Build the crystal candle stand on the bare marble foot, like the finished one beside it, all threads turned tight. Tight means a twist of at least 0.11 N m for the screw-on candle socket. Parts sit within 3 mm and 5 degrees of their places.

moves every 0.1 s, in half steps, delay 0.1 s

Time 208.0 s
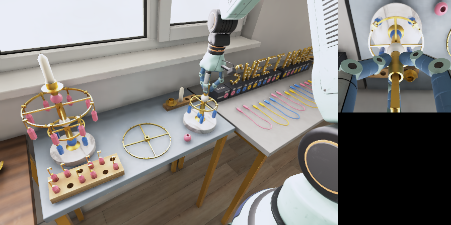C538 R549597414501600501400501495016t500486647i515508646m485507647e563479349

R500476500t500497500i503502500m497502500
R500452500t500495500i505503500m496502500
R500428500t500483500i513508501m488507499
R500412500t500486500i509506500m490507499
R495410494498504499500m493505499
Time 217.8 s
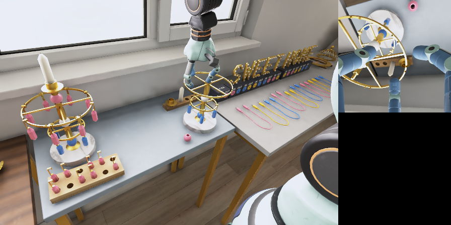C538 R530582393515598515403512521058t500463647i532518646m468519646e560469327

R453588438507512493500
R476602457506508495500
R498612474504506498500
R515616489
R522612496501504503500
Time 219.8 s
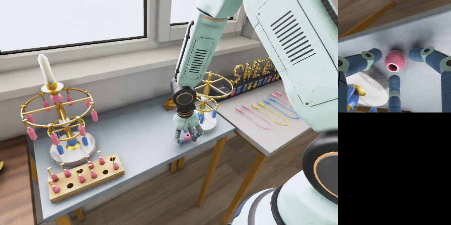C538 R533638386520596519406514530041t500473647i525515646m475515646e537495354

Rt500505500i496498500m504498500
Rt500505500i497498500m504498500
Rt500505500i496498500m504498500
Rt500505500i496498500m504498500
Rt500505500i496498500m504497500
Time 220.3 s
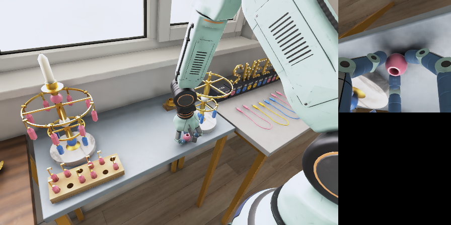C538 R533638386520596519406514530029t500480647i520512646m480512647e537495354

Rt500502499i499499499m501499499
Rt500504498i495497498m505497498
R500500500t500507496i491494495m510495495
R498490499t500509496i489493495m511494495
R495478497
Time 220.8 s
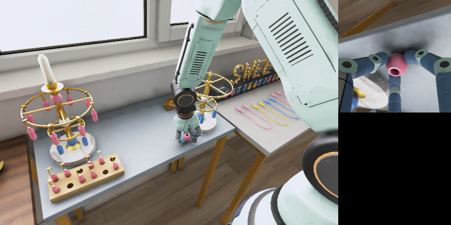C538 R532637386520596519406514530026t500482646i519512646m481511646e537495353

R491458496
R487438498498498499500
R481416506
R479402512
R475392515498498499500
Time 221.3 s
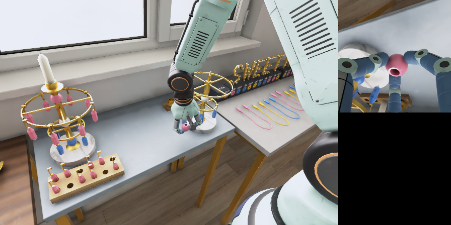C538 R528619386520596519405514529026t500482646i519512646m481511646e544483343

R475392515
R475390515498498499500
R479390517497498501500
R492394529499496504500
R509402543501496506500
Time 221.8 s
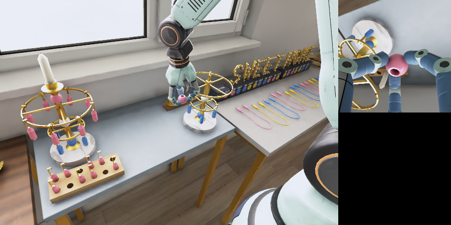C538 R523589391518597518404513526026t500482646i519512646m481511646e554472330

R535420558503494507500
R558440571503490509500
R573454570504482505500
R582460561503476499500
R575466547503472492500
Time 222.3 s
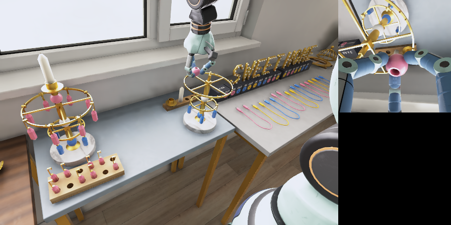C538 R538572408510597521401507514026t500482646i519512646m481511646e564468327

R562474530502472489500
R541484518502478489500
R523490509503488492500
R511496505502494497500
R505498503
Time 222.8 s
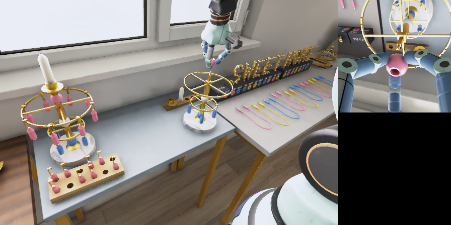C538 R548568413512596525401513497026t500482646i519512646m481511646e567467326

hold
hold
hold
R503510499t500506497i491495496m509496496
R506522499t500505498i492495497m508497497
R506532499i493495497
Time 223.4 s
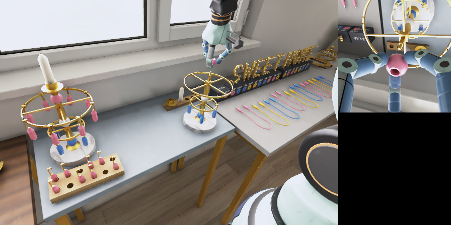C538 R549569413512596525401513497026t500482646i519512646m481511646e567467327

R504536501t500504498i493496497m507497497
R503536499499498502500
R500536500
R500530500500500500500t500504499m506497498
R500528500i494497498
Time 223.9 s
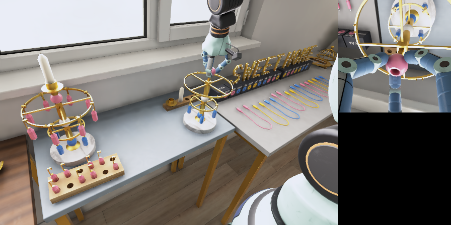C538 R550579414511596525401513496026t500481646i520512646m481511646e565469331

R501526498m506498498
R499520497
R499512497
hold
hold
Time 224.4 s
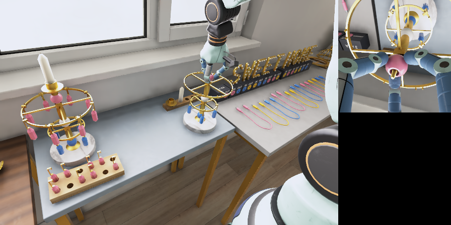C538 R549584414512596525401513497027t500481646i519512646m480512646e564470333

hold
R501498498t500502499i497498499m504499499
R501496498t500499500i500500501m501500500
R501488498t500498500i502501500m498501500
R498476499t500496500i504502500m497502500
R496452499500498500500t500488500i509505499m491505499
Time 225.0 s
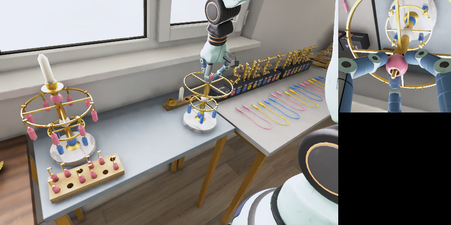C538 R550582413512596525401513497030t500480647i520513647m479513647e565470332

R485434497502490501500t500487500i509504500
R449444489501464506500m494503500
R414470487499438509500
R402512501491426506500
R406546520482422502500
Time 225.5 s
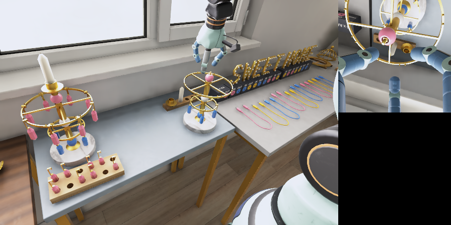C538 R536571411499597526407509465052t500467647i529517646m470517647e565468328

R410564533473422496500
R412572536472422491500
R415580539476424489500
R423586542480426486500
R443594548487438486500
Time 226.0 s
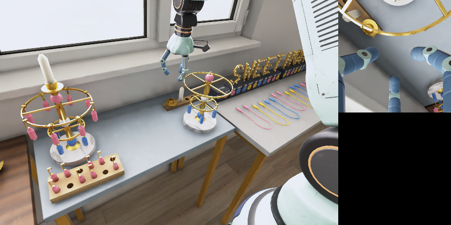C538 R512589419497600500454499411052t500466647i529517646m470517647e548489354

R470600554498456489500
R502602560506476495500
R529594561512496501500
R541580553514508505500
R541564543514510505500
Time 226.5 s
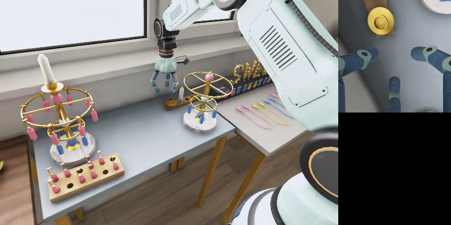C538 R510615434504600501480501402052t500466647i529517646m470517647e542509369

R531542529511510505500
R518522517
R509510508504504501500
hold
hold
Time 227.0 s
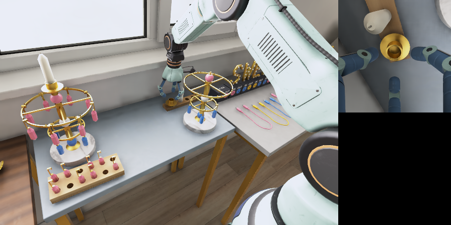C538 R515623440502600507473507404052t500466647i529517646m470517647e544512371

R500500500
hold
hold
R502508501t500505500i496498500m504498500
R502518501
R502530501t500505500i496498500m504498500
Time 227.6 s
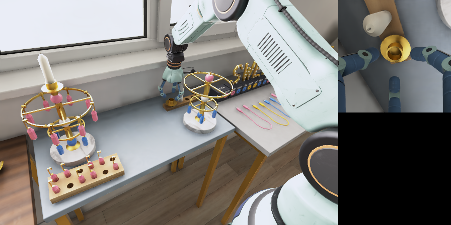C538 R516625441502600507473507404046t500470647i527516646m473516647e544513372

R503540502t500505500i496497500m504498500
R503534502t500505500i496497500m504498500
R501522503t500505500i496497500m504497500
R499510502t500505500i496498500m504497500
R500504500t500505500i496498500m504497500
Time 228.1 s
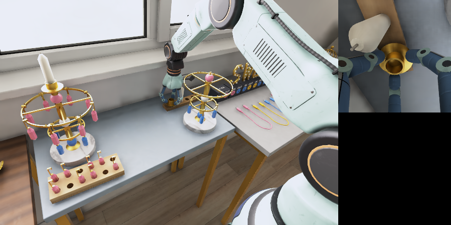C538 R516632441502600507473507404033t500477647i522512646m478512647e543518374

Rt500505500i496498500m505498500
Rt500505500i496498500m505498500
Rt500501500i496498500m505498500
Rt500502499i498499499m503498499
Rt500505497i494496497m507496496
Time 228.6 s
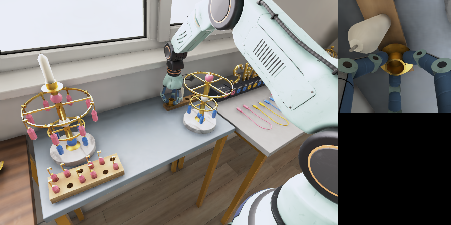C538 R516632441502600507473507404025t500480647i518511647m482511648e543517374

R500500500t500509496i490494495m510494494
R500498500t500509496i489494495m511494494
R500488500
R498476499
R495456497500498500500
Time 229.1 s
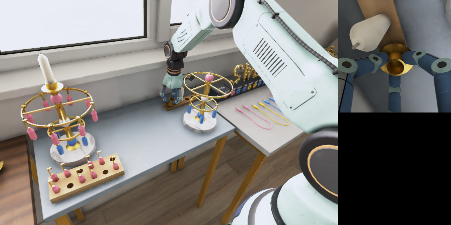C538 R516630441502600507473507404023t500482646i518510646m483510646e544516373

R493436493498496499500
R487414484497494498500
R481400478497494498500
R478392475497492498500
R481390475495492497500
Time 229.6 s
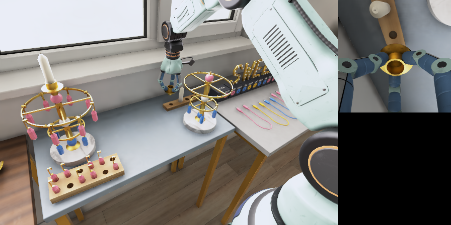C538 R512606436503600506479506402023t500482646i518510646m483510646e545502365

R497388473
R516392470500498500500
R542400468502502501500
R563412465503504502500
R577422463503500502500
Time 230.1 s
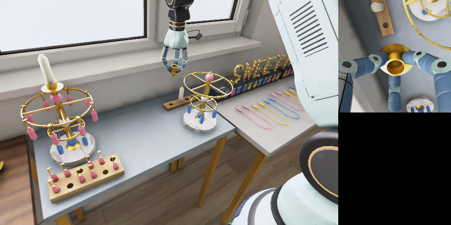C538 R519579428502600507479507402023t500482646i518510646m483510646e553484351

R586434460502494501500
R590444458499488502500
R590454458500486500500
R581464463500486500500
R565472469498488499500
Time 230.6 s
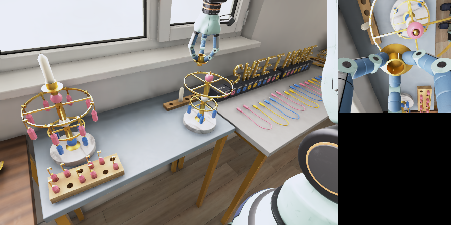C538 R542564417500600508489508401023t500482646i518510646m483510646e565471335

R542482481498492499500
R524490490498496499500
R511496495
R504498498i489493494m510493495
hold
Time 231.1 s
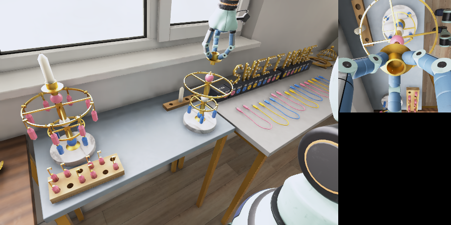C538 R549562414500600507493507401023t500482646i518510646m482510646e568469331

hold
R500500500
hold
Rt500508497i491494496m509495496
R500508500t500506498i493495497m508496497
R501518503498498499500i494496497m507496497
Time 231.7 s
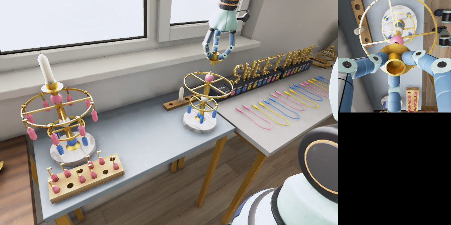C538 R549562414500600507493507401023t500481646i518510646m482510646e568469331

R499528504494498498500t500505498i494496497m506497498
R499534504494500498500i495496497m505497498
R499530504496500499500i495497498
R500522500t500504498
R500514500m505497498
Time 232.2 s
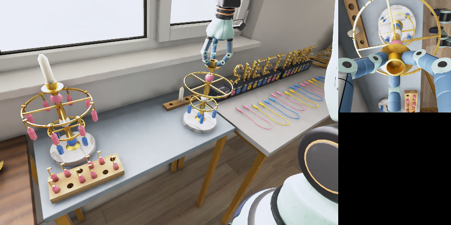C538 R549570415501600503494503400024t500481647i518510646m482510647e567471336

R500510500500506500500
R500508500500526500500i495497498m504497498
R500504500499552502500
R503500499499578502500i496497498m505497498
R503498499499598502500
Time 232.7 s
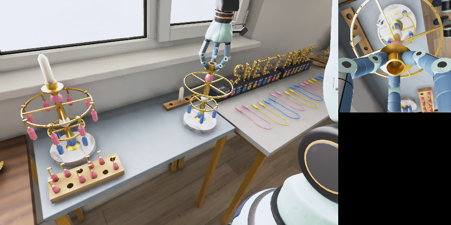C538 R549571414501600502458503409024t500481646i518510646m481510647e566472337

R500500500499606502500
R500500500499608502500t500503499
R501500498501610503500
R501500498501610503500
R500500500501610503500
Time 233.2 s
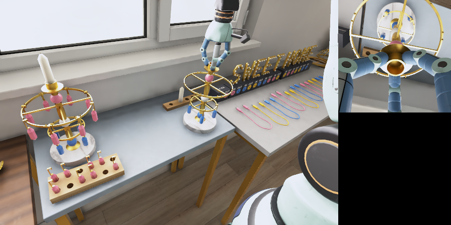C538 R549571414501600501401501487025t500481646i518510646m482511647e566472338

R500500500499608502500
R500500500499608502500
R500500500500608500500
R500500500500608500500
R500500500502610501500
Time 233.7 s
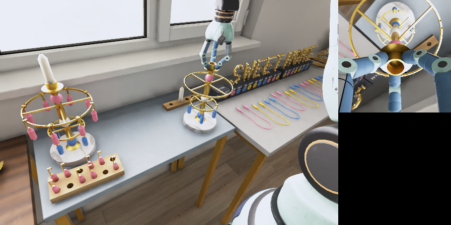C538 R549572414501600500437501577025t500481646i519510646m482510647e566472338

R502500501502610501500
R502500501500608500500
R499500502500608500500
R499500502500608500500i494499498m503496498
R502500501502610501500
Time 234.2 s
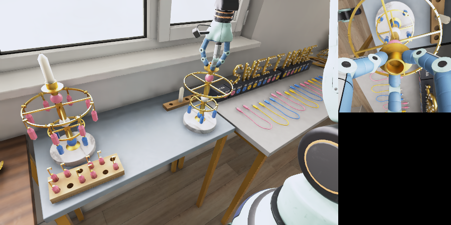C538 R549572414501600499533500594025t500480647i519509646m482510647e566472338

R502500501502610501500
R502500501500608500500
R502500501500608500500
R502500501500608500500
R502500501502608501500
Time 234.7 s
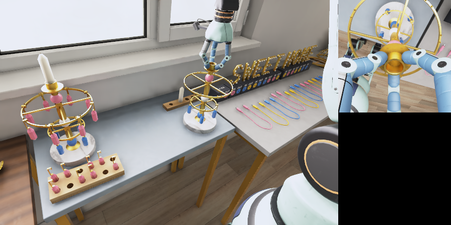C538 R548572414500600499598500521025t500480647i518510646m481509647e566472338

R502500501502608501500
R502500501500608500500
R502500501500610500500
R502500501500606500500
R502500501500588500500i497498499m506498498
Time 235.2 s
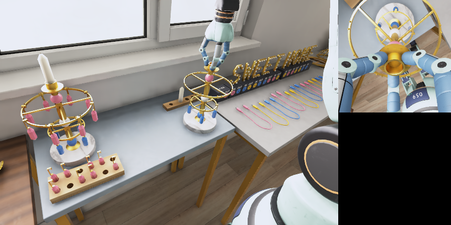C538 R549572414500600500570500428025t500480647i517510646m481509647e566472338

R502500501500566500500
R502500501500536500500
R503500499500512500500
hold
hold
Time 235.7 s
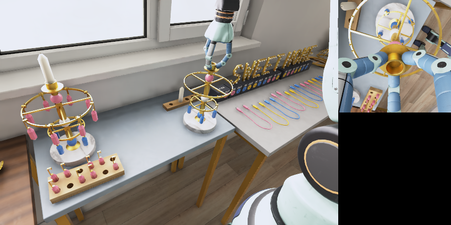C538 R549572415500600500544500410025t500481647i517510646m481510647e566472338

R500500500500498500500t500503499i498498499m504498498
R500500500500492500500t500501500i499499500m502499500
R499498497500472500500t500499500i501501500m499501500
R498496496500450500500t500497500i503502500m497502500
R498496496500424500500t500495500i505502500m496503500
R498498499500402500500t500493500i505503500m496503500
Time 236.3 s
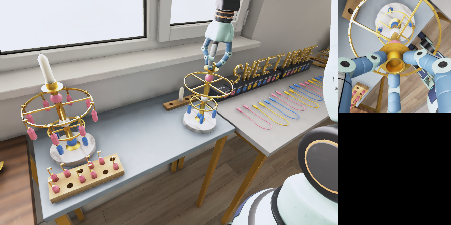C538 R548571414499600500573501431031t500477647i520512647m479511647e567472338

R500500500500392500500i503502500
R500500500498390499500t500498500
R500500500501390498500m500501500
R500500500500390500500
R500500500500390500500
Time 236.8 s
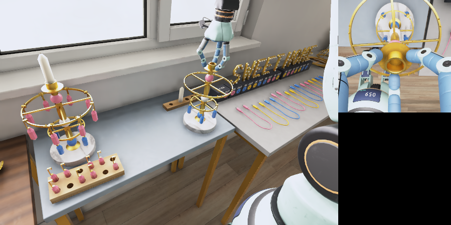C538 R548571414500600500596500527038t500473647i523514647m476513647e566472338

R500500500500390500500
R500500500500392500500
R500500500500390500500
R500500500501390498500
R500500500501390498500
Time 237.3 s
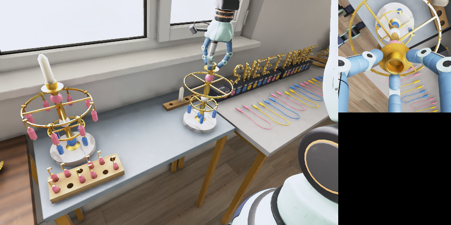C538 R548571414500600500526500597038t500473647i523514647m476514647e566472338

R500500500498390499500
R500500500498390499500
R500500500500390500500
R500500500500390500500
R500500500501392498500
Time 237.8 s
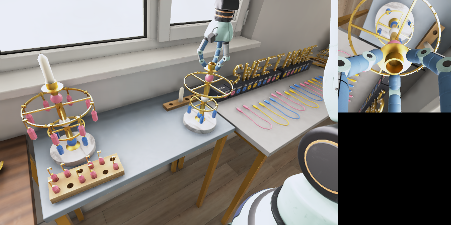C538 R548571414500600500431500572038t500473647i523514647m476514647e566472338

R500500500501390498500
R500500500500390500500
R500500500498388499500
R500500500498390499500
R500500500500390500500
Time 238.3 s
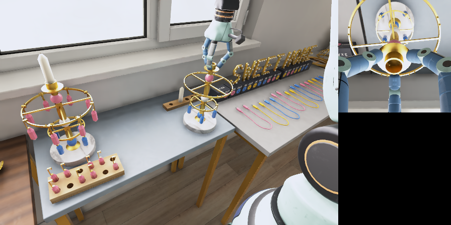C538 R548571414500600500403500477038t500473647i523514647m476514647e566472338

R500500500500390500500
R500500500501390498500
R500500500501390498500
R500500500500394500500
R500500500500412500500
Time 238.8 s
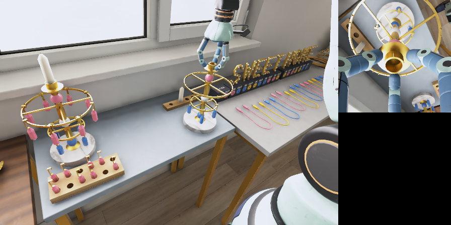C538 R548571414500600500469500405038t500473647i523514647m476514647e566472337

R500500500500434500500
R500500500500462500500
hold
hold
hold
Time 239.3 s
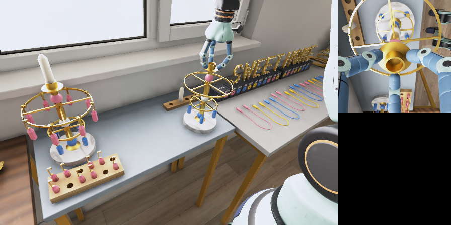C538 R548571414500600500501500400038t500473647i523514647m476514647e566472338

Rt500506500i496497500m505497500
hold
Rt500506500i496497500m505497500
Rt500506500i496497500m505497500
Rt500501500i496497500m505497500
Rt500500499i499500500m505497499
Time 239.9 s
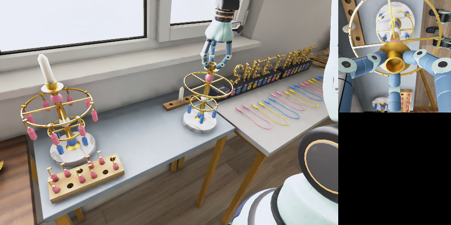C538 R548571414500600500500500400025t500479648i518510647m483510648e566472338

Rt500505498i496498498m504498498
Rt500508497i495497497m505497497
R500500500500514500500t500507498
R501500498500538500500
R501500498500566500500
R501500498500590500500
